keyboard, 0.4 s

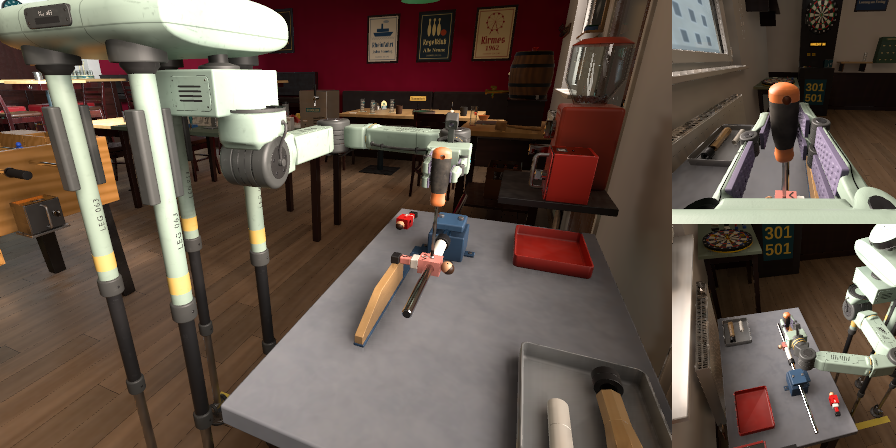R 180 159 642, -36 5 -93, -93 0 36, 32. Base. Camera 1177, 0 36 93, 100 1 0

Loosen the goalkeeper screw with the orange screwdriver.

> a2 f1 q17 x32
